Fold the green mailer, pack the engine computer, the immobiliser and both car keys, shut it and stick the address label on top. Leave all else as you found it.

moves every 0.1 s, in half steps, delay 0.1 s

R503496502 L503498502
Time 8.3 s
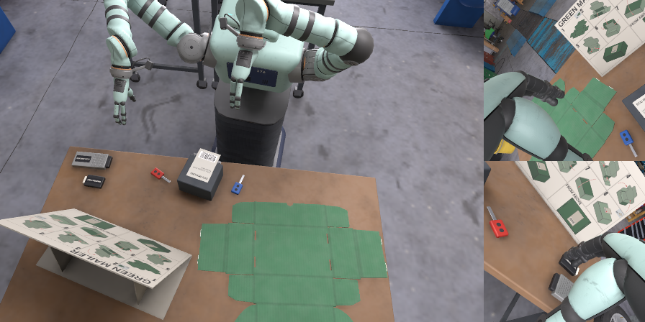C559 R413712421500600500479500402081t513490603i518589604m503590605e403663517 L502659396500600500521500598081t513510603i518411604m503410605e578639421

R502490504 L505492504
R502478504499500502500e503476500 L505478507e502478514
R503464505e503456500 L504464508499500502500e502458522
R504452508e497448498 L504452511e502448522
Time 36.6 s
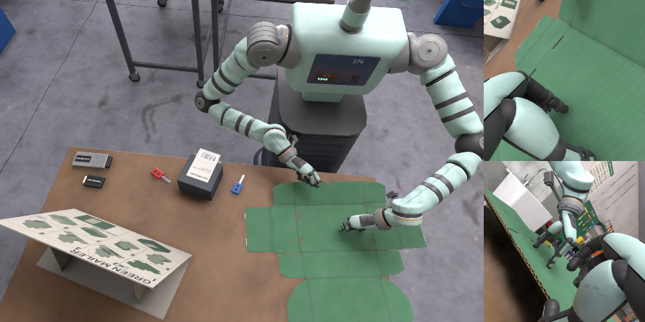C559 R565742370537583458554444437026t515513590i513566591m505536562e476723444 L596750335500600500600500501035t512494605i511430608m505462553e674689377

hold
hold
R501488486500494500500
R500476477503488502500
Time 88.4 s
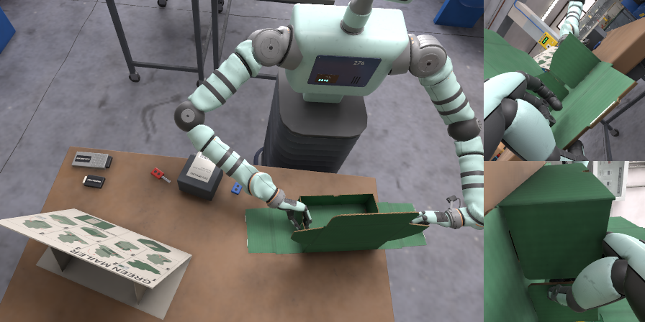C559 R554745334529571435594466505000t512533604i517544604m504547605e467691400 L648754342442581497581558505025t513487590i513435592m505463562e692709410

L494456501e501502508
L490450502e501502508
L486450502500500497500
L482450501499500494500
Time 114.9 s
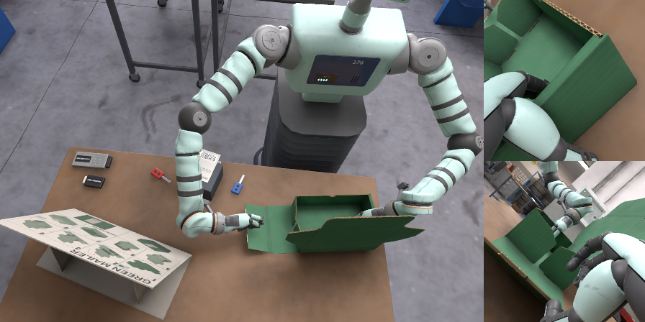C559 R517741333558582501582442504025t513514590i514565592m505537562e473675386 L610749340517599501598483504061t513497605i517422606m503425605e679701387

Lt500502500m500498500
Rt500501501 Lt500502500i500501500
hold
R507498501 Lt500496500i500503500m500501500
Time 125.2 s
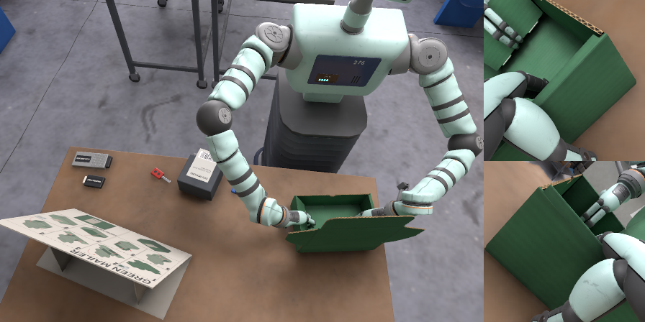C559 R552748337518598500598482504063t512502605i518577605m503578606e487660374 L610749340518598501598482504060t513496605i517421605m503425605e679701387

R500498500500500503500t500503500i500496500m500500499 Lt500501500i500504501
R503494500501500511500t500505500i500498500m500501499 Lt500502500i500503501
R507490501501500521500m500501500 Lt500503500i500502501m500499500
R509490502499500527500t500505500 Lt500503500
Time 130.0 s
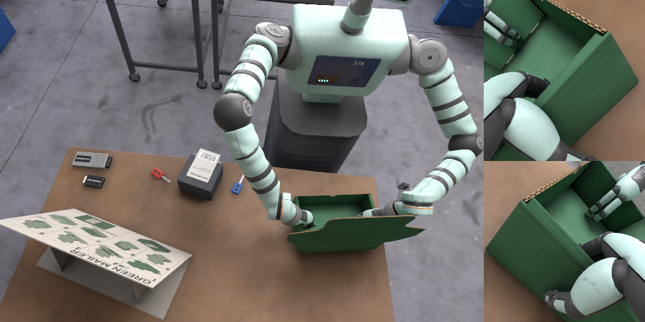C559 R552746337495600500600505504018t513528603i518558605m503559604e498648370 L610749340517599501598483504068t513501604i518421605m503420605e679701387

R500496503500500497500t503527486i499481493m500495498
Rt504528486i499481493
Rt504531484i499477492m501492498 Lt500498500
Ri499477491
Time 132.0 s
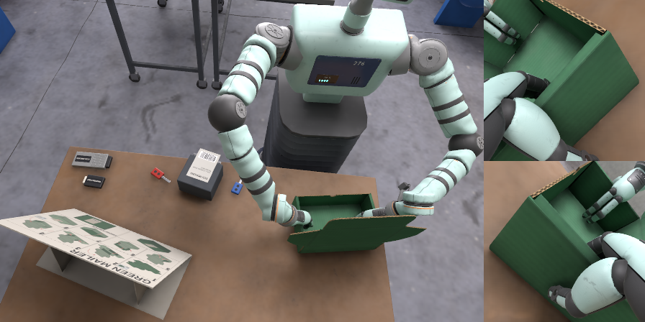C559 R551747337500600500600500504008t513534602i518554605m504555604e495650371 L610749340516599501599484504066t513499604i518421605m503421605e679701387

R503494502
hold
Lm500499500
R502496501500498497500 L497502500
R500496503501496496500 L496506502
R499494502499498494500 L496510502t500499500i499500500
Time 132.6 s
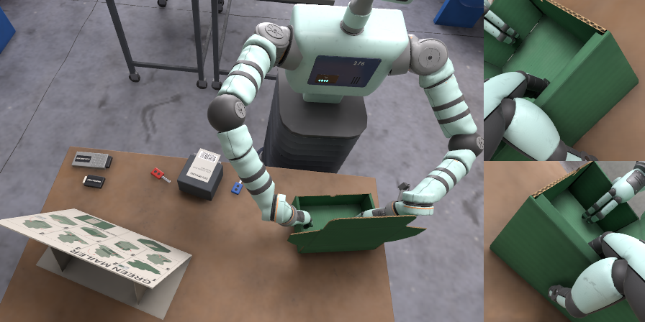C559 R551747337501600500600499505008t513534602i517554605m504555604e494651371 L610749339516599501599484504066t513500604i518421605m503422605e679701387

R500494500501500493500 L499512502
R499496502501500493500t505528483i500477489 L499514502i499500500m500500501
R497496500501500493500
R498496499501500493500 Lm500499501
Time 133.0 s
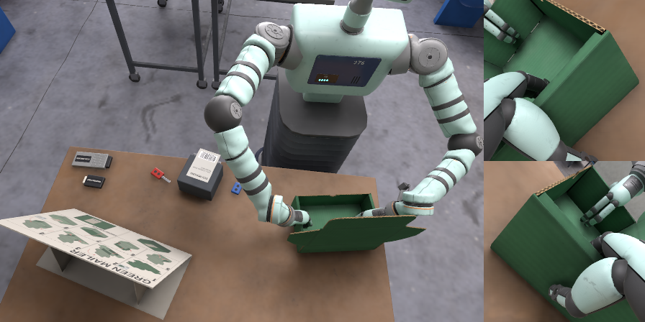C559 R551747337505600500600495506007t513535601i517554605m504555604e492653372 L610749340515599501599485504066t513500604i518422605m503422605e679701387

R498496499499500494500
R497494500499500494500 Lt500499501
R497494500
hold
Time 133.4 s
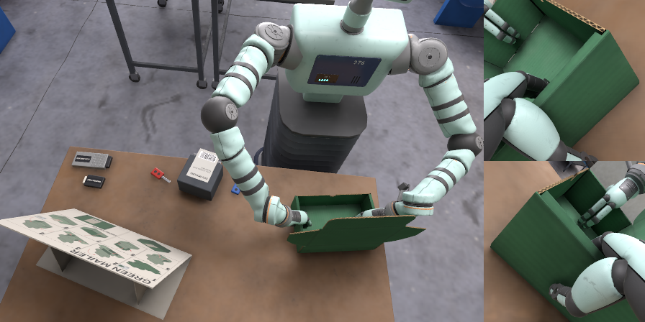C559 R550747337509600500599491506006t513536601i518554605m504555604e490655373 L610749340515599501599485504066t513500604i518422605m503422605e679701387

hold
Lm500499501
hold
Rt505526484i499476488 Lt500498500
Lm501498501
Li499500500
hold
R499494502
R499492502
Rt504525485
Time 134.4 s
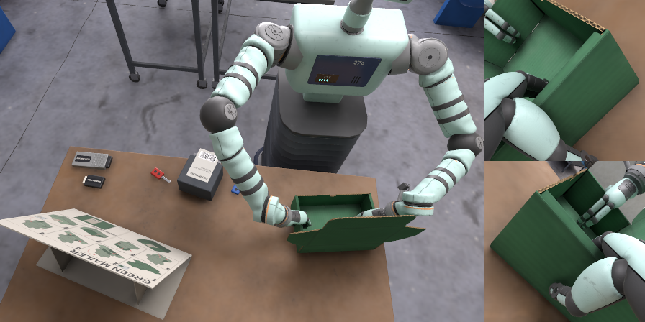C559 R550747337509600500599491505006t513536601i518554605m504555604e489655373 L610749339515599501599485504066t513500605i518421605m504422605e679701387

hold
Lm500498502
hold
R500496503
R500498503500500500500
R500502503502500501500 Li501500500
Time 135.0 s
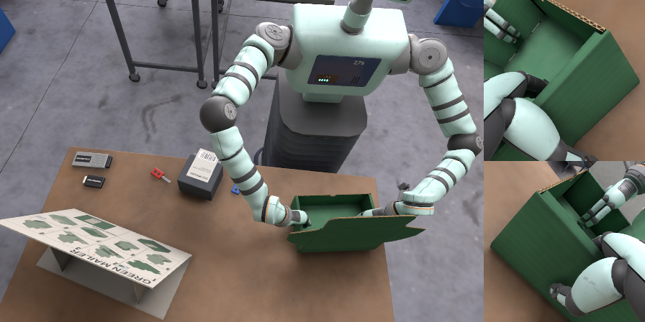C559 R550746337509600500599491505006t513536601i518554605m504555604e489655373 L610749339515599500599485504066t513500605i517421605m504422605e679701387

R502504501500500503500
R502504501 Lm499497501
R502508501
R503508502502500501500t504523487
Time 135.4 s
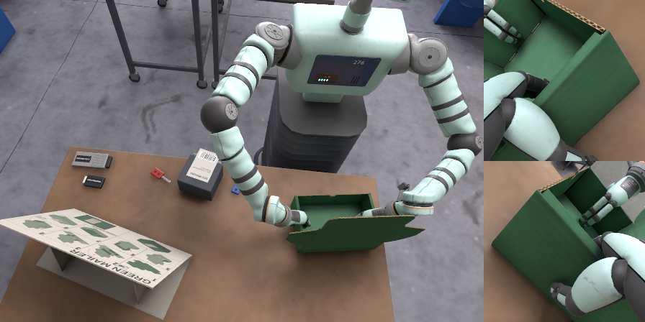C559 R550747337508600500600492505003t513537600i518552604m504554603e490655373 L610749339515599500599485504066t513500605i518421605m504422605e679701387

Lt501499500
hold
Lm499496501
hold
R503510502t502512494i499488495m500498499
R502518501t500501500i500499500m500499500
R502522501t500499500i500501500m500501500 Lm500496500
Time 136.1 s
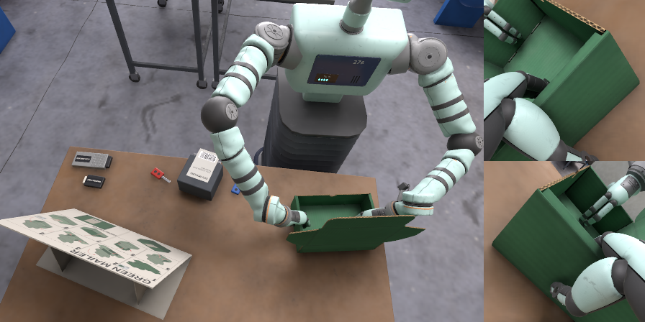C559 R550747337508600500600492504003t513537600i518552604m504554603e490655373 L610749340515599501599485504066t513500604i518421605m503422605e679701387

R499524502t500499500i500502500m500502500
R497526500t500500499i500503500m500503500 Lt500499501m500496501
R494526501t500500499i500503500m500503500 Lm500496501
Rt500489501i500509500m500509501
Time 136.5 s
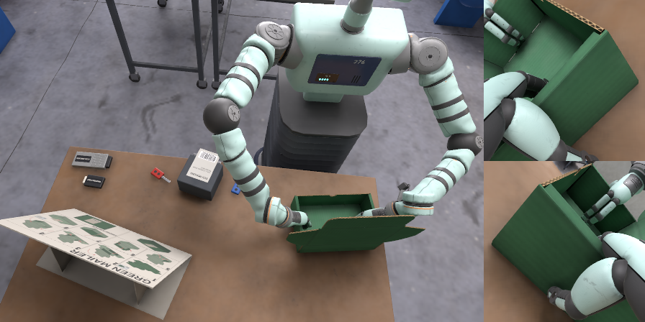C559 R551749337507600500600493505011t513531602i518555604m504555603e491657372 L610749340515599501599485504066t513500604i518421605m503421605e679701387

R492522501t500485503i500511501m500509502 Li500501500
Rt500482503i500511501m500508502
Rt500491502i500505501 Lt500500499i500502500
Rt500497500i500499500m500502500
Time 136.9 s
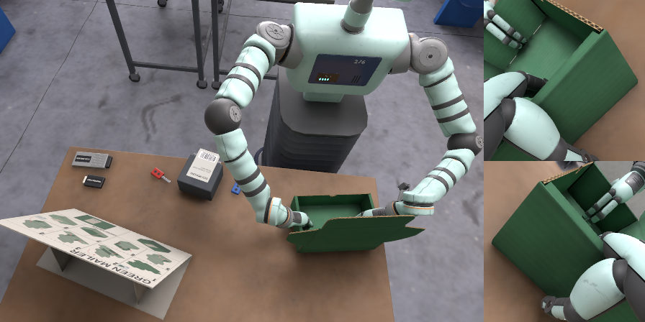C559 R551750337507600500600493505035t513518604i518566605m504565605e491657372 L610749340515599501599485504067t513500605i518420605m503421605e679701387

Rt500501500i500496500m500501500
Rm500501500 Lt499500500m500497502
R493514502500500500500t500505500i499500500m500495500 L500510500i499501501m500497502
R495504503500500503500 L500508500
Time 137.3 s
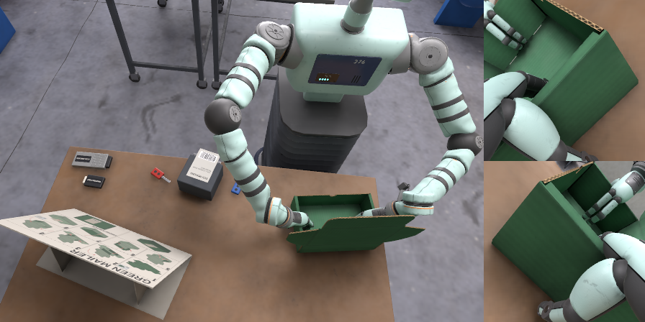C559 R551750337507600500600493505038t513515604i518565605m504567605e492657372 L610749340515599500599485504066t513500604i518421605m503421605e679701387

R499494504501500506500t500504500i500501500 L499506502
R503486505499500507500t500503500m500501500 L499504502
R506482505498500512500t500503500 Lt500499500i500499499m500497501
R506482502499500514500t500503500 L500504503
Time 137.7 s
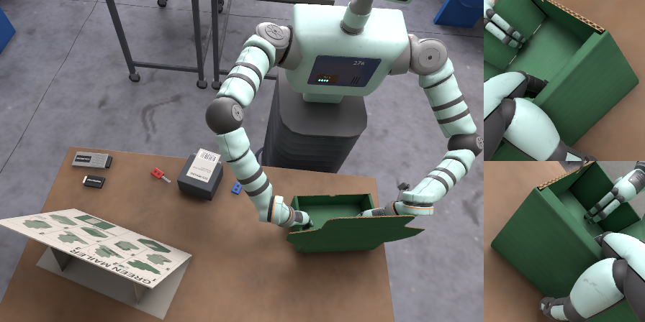C559 R551748337502600500600498504033t513520604i518566605m504564605e493653371 L610749339515599500599485504066t512500604i517422606m504421606e679701387

R504486501498500512500t500503500 Lm500498501
R502492501499500507500t500503500
Rt500503500
R499498502t500503500 Lt501500500
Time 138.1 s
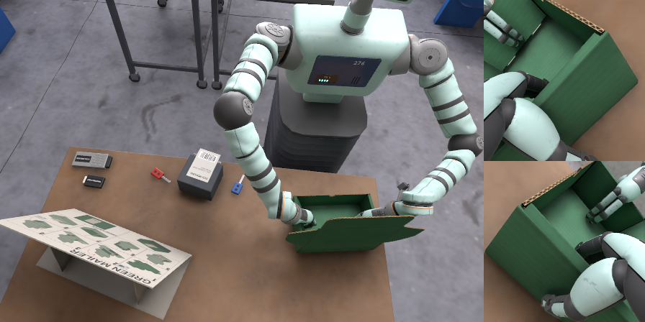C559 R552746337494600499600506504031t513523604i518566605m504566605e498647370 L610749339516599500599484504066t512500604i517421605m503420606e679701387

Rt499500500 Lm500499500
Rt501512496i499490499m500494499
Rt503527488i499479495m500489497 Lm500499500
Rt505537479i499473491m500485495
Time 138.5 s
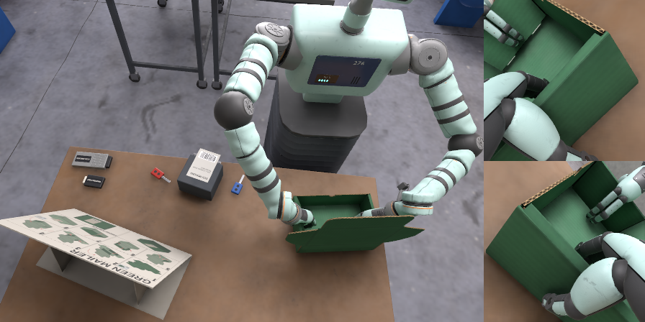C559 R552746337494600500600506504028t513525604i518565605m504565605e498647370 L610749339516599501599484504067t513500604i517421605m503420605e679701387

Ri500480493 Lm500500501
R506496502500500497500t504532481i500487495m500491498 Lt500499501m500499501
Ri500487495
R506494502t504531481i499486494
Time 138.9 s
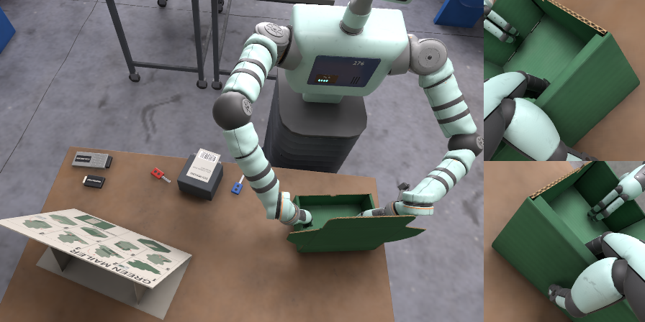C559 R551746337494600499600506504004t514534601i518550602m504552601e498647370 L610749339516599501599484504067t513502604i517421605m504422605e679701387

R506494502500498497500m500495498 Lm500498500
R506496502501498496500 Lt500496500
hold
R506496502
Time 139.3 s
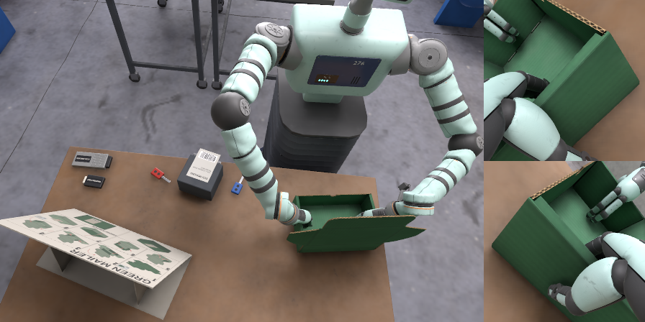C559 R551746337496600499600504505003t513535602i517550603m503551602e496648371 L610749339515599501599484504068t513502605i517421605m503422605e679701387

R504496501500500497500
Rm501494497
R503496502500500497500 Lt499498501
R503496502501500496500 Lm500498500
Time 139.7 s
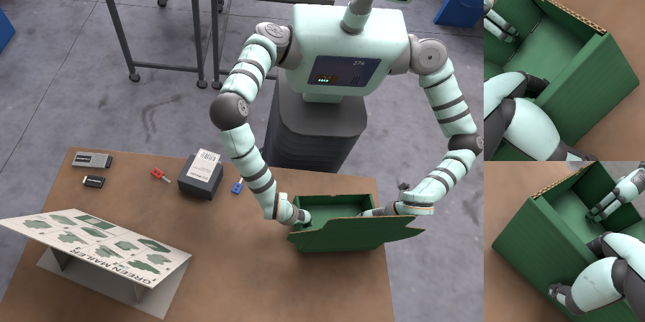C559 R551746337497600499600503505003t513535602i517551603m503551602e496649371 L610749339516599501599484504066t513500604i517421605m503422605e679701387

hold
hold
R503496502500500497500
hold
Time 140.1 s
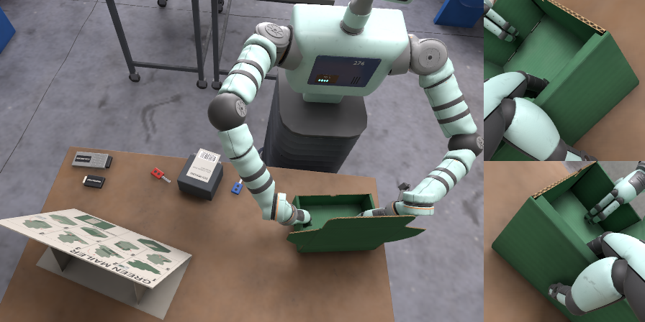C559 R551746337499600500600501505003t513535602i517551603m504551602e495649371 L610749339516599501599484504066t512500605i517421605m503421605e679701387

R503496502500500497500t504529481i500485494m500493496 Lm500498501
Lt501498500
R502496501501500496500
hold
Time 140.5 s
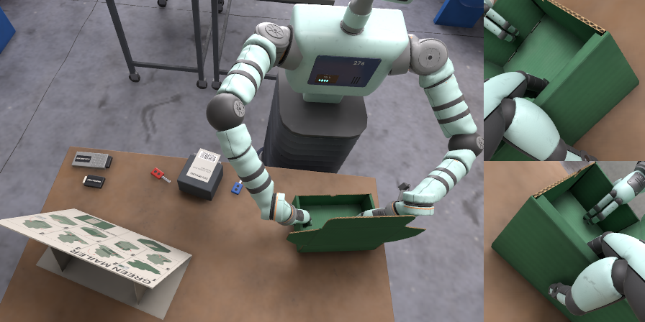C559 R551746337500600500600500505003t514536602i518551603m504552602e494650371 L610749339516599501599484504066t512500605i517421605m503421605e679701387

hold
R502496501500500497500t503528483m500492496
hold
R500496503500500497500 Lt500499500
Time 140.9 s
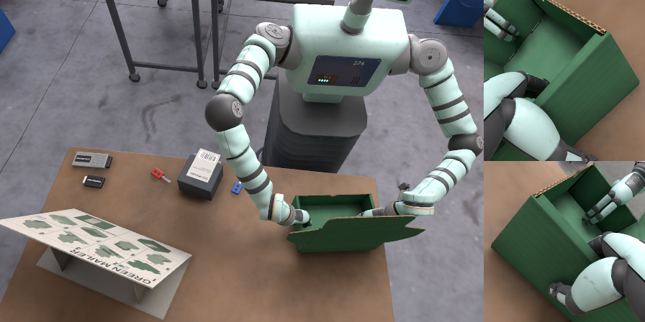C559 R551746337502600500600498505003t514536602i518551604m504552602e492651372 L610749339516599501599484504066t513499605i517421605m503421605e679701387

hold
Rm500491495
hold
hold
Rt502522488i499489496m501492496
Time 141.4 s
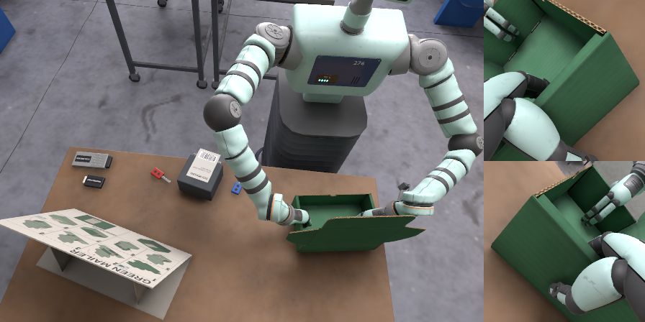C559 R550746337503600500600497504003t514536602i518551604m503552602e492651372 L610749339516599501599484504066t513500604i517421605m504421605e679701387

R503500502t501517492i499492498m501494497 Lt500499500
R502504504500502500500t500514494i499495498m501495497
R502506504t500512496i499497499m500496498
R500510503500500503500t500510496i500498499 Lt500500501m500497500
R500514503t500509497i500499500m500497499
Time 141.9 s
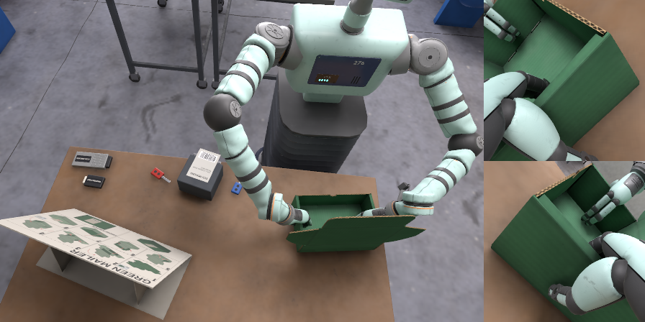C559 R551747338503600500600497503004t513535602i517552604m504552602e492652372 L610749340516599501599484504066t513500604i517421605m503421605e679701387

R500518503t500508497m500498499
R499520502500500503500i500499500 Lt500498500m500498500
R499516502t501510497i500497500m500496500
R499514502500500503500m500497500
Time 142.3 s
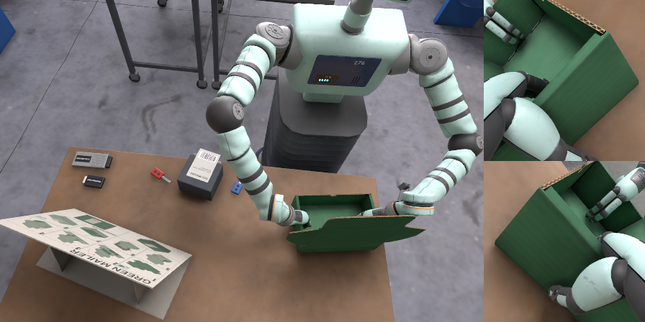C559 R551749338501600500600499504005t512535603i518552604m503552601e493653371 L610749340516599501599484504067t513501605i517421605m503421605e679701387

R499516502t501509497
Ri500498499
Rt502512495i500495498m500501502
hold
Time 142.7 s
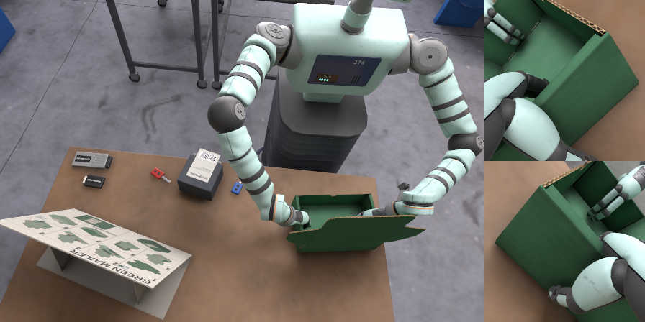C559 R551749338500600500600500504005t512534603i518552604m503553603e494653371 L610749340516599501599484504066t512500604i517421605m503421605e679701387

hold
R498514503501500496500t502510496i499497499
R496514502500498490500
R494512501500498490500t502509497i500498499 Lt501498500m501499501
R493514502500500490500
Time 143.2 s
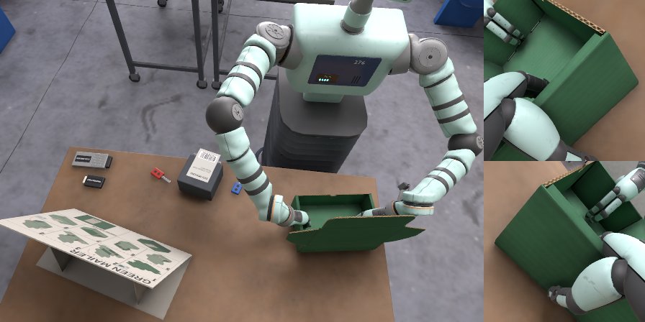C559 R551749338503600500600497504006t512533603i517551604m503553604e493654371 L610749340516599501599484504067t512500604i517421605m503421605e679701387

R493516502500500490500
R493516502502500491500m500501500
R493518502t502510497 Lt500500501
hold
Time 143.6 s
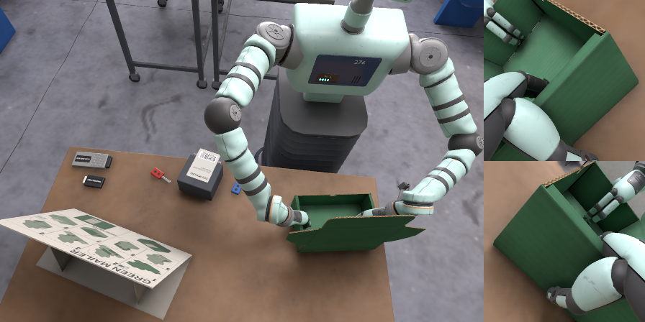C559 R551749338505600500600495504008t512532604i518552604m503553604e491655372 L610749340516599501599484504065t513499604i517421605m504421605e679701387

Lt500501500
Lm500500501
L497504500
hold
Rt502513495i500497499m500499500
R493512502500500497500t503519492i499493498m500497499
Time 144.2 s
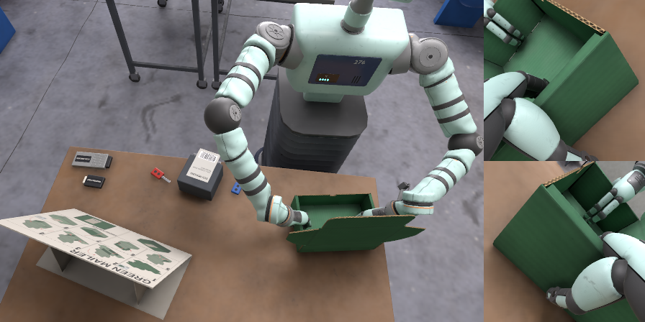C559 R551749338505600500600495504008t512532604i518552604m503554604e491656372 L610749340516599500599484504067t513500604i517421605m503421606e679701387

R493504502500500500500t503520491i499492497m500496499 Lm500501500
R496500502501498498500t503520491i499492497
R498496503i500492497
R499494502501500496500
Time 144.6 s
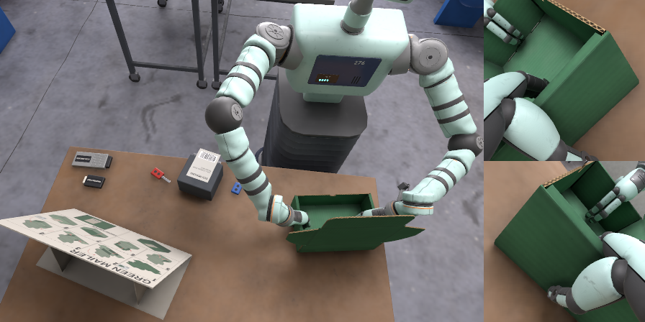C559 R551749337503600500600497504005t512534603i517550603m503552603e492654372 L610749340516599501599484504067t513500604i517421605m504421605e679701387

R500494503 Lt499499500
hold
hold
Rt503520491
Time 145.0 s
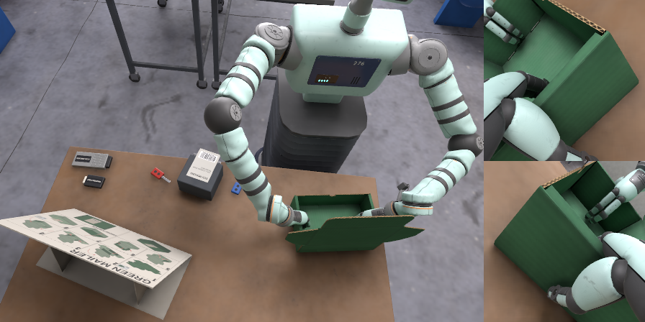C559 R550749338503600500600497504005t512533603i518550603m503551604e492654372 L610749339516599501599484504066t513500604i517421605m504421605e679701387

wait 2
Rm500498499
Rt503519491 Lm500501501
R500500503t503518492i500493498
R502504501500500500500i500494498 Lt500499501
R502508501t502517493m500499500
R502512501500500503500
R503514502501500506500 Lt501499500
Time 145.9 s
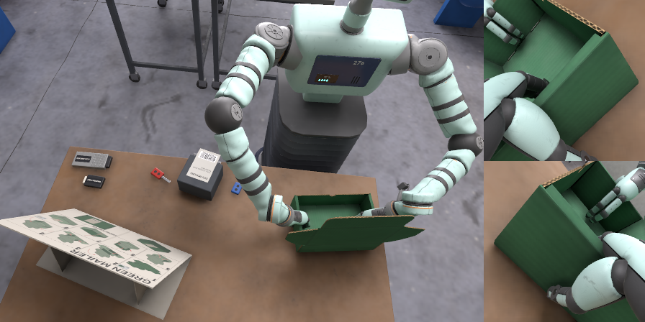C559 R550749337502600500600498504005t513533603i518550604m503551603e493654372 L610749340516599501599484504067t512500605i517421605m503421605e679701387

R503516502499498507500
R503518502499498507500 Lm500502500
R503520502501500508500t502516493
R503520502501500508500i499495498
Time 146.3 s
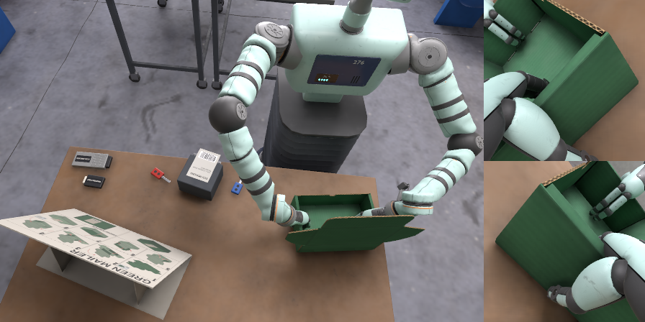C559 R550750337498600499600503504005t512533603i518550604m503551604e496652371 L610749340516599501599484504066t513500605i517421605m503421605e679701387

hold
R503518502500500503500 Lm501502501
hold
hold
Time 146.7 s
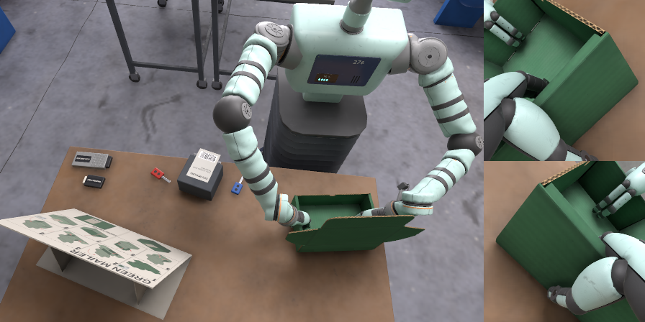C559 R551750337494600499600506504005t512533603i517550603m503551604e498651370 L610749340516599501599484504066t513500605i517421605m503421605e679701387

R499518502t502515494i500496499
R498520503500500503500t502515495
Rt502514495i500497500m501500500 Lm501502500
R499520502
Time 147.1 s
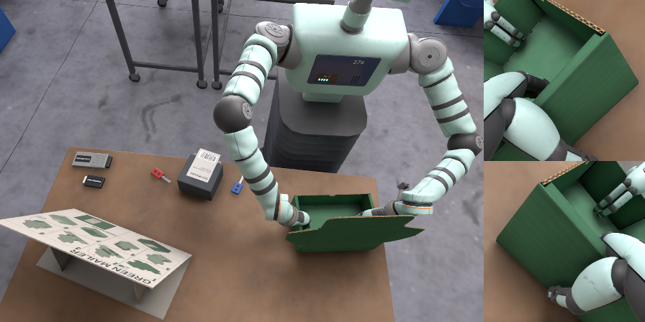C559 R550750338493600499600507504005t512533603i517550603m503551604e498651370 L610749340516599501599484504066t513500605i517421605m503421606e679701387

R499520502500498503500t502513495
R500520503 Lt500499499
R500520503
hold
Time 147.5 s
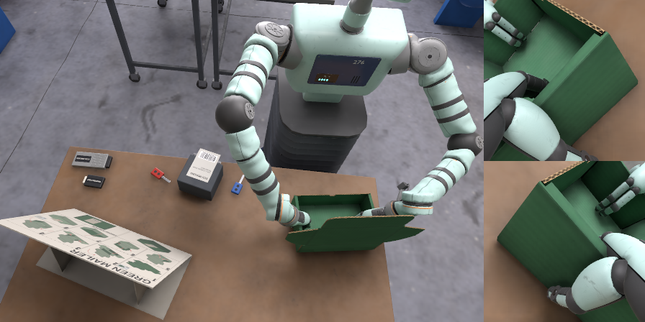C559 R551751337492600499600508504005t512533603i517550604m504552604e499650369 L610749340516599501599484504066t513500605i517421605m504422605e679701387

Ri500497499
hold
Rt501510497i500498499 Lt500500501m500501501
R496516502501500496500t500503499i500499500
R494514501502500491500t500499500i500501500m500501500 Lt500500501m500500501
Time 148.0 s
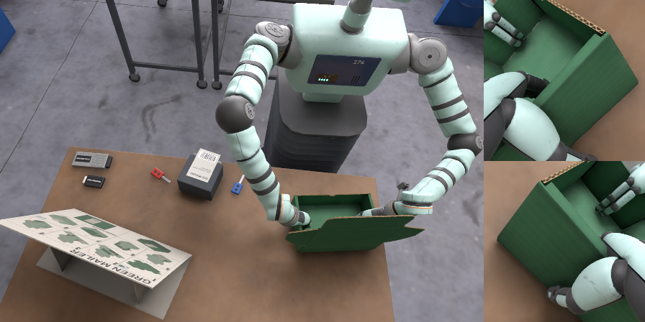C559 R551751337492600499600508504005t512533604i517550604m504552604e499650369 L610749340517599501599483504065t513499604i517421605m504422605e679701387

R492512501502500488500t500499500m500502500
R489512501501500486500t500499499i500503500m500503500
R487512500500500487500t500499499i500503500m500503500 Lm500501500
R487512500500500490500t500495500i500507501m500506501
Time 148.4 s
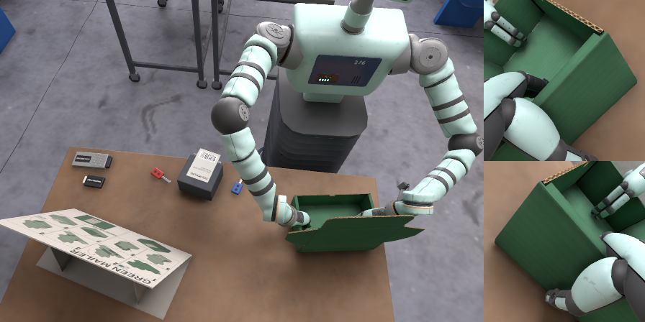C559 R551751337498600500600502504011t512528604i517551604m504553604e495653370 L610749340516599501599484504067t513500605i517421605m504420605e679701387

Rt501488500i500511501m500510501 Lm500503500
R492514504500500497500t501486500i500509501m500508501
Rt501490500i500505501m499504501 Lm500504501
R495516503501500498500t500497500
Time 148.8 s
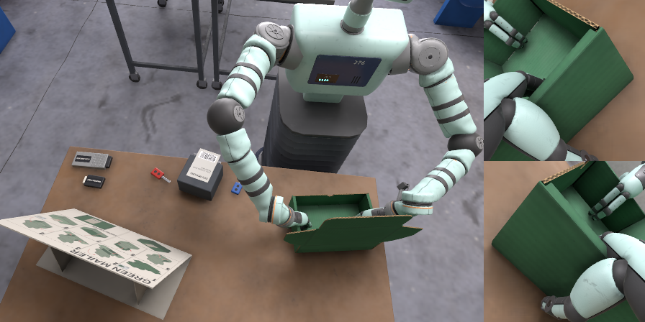C559 R550751337500600499600500504031t513518604i517561605m504562605e494654371 L610749340516599501599484504066t513500605i517421605m504420605e679701387

Ri500502501m499501501
R493516502
Ri501504501 Lm500504501
hold
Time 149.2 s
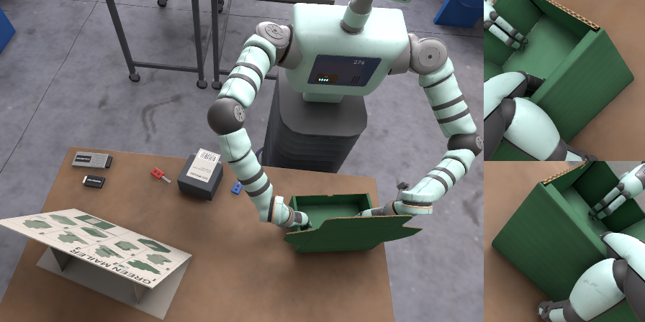C559 R550751337501600500600499504034t513515604i518561605m503562605e494655371 L610749340516599501599484504066t513500605i517421605m504420605e679701387

hold
R496510502i501505500m500502500 L503506500
R498502503500498500500 L503508500m500505500
R499496502i500505500 L503510500
R499492502i500501500 L504512501m499504501
R496492502i499498500m500499500
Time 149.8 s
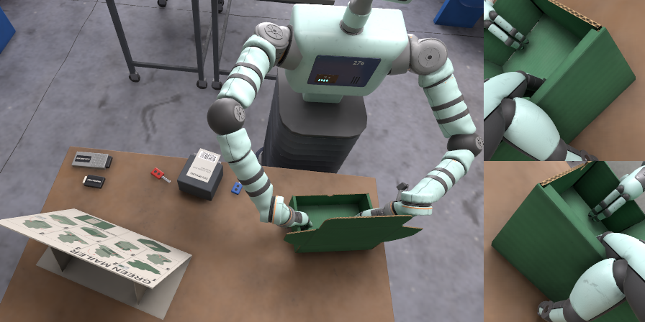C559 R550750337500600500600500505037t513515604i518566605m503564605e494654371 L609749339516599501599484504065t513500605i517422605m504422605e679701387

R494492501
R493492499 Li501500501
R490492500
R490492500i500499500
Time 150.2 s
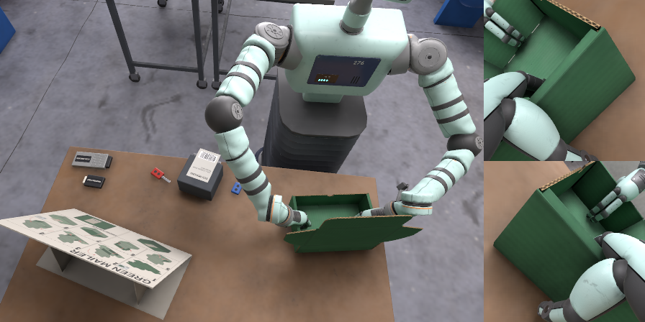C559 R549748337501600500600499505037t513515604i517564605m503564605e493653371 L609749340515599500599485504065t513500605i517422605m504422605e679701387

R490494500 Li501499500m499502501
R494498501m500498500
R497504500i500498500 L504512501
R500508500
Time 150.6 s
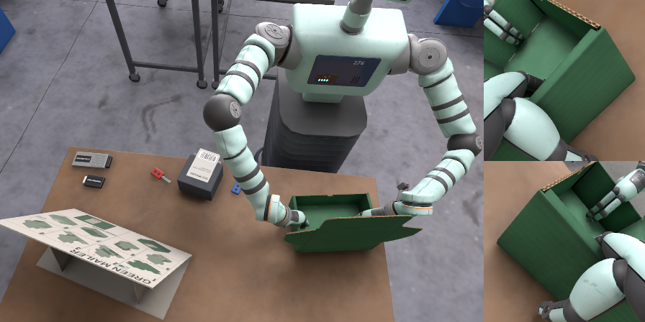C559 R548748337501600500600499505036t513515604i517564605m503564605e492652372 L609749340515599501599485504065t513500605i517422606m504422605e679701387

R499512502 Li502499500m499501501
R499516502
R497518500i501500500
R497518500
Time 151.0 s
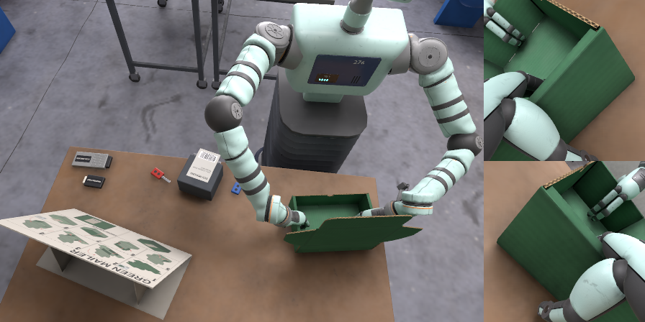C559 R548749337500600500600500505035t513515604i517563605m503563605e492653372 L610749340515599500599485504066t513500605i518421606m504422605e679701387

R496518499500500500500m500501500
R494518501
R494518501i499500500 Li501501500
hold
hold
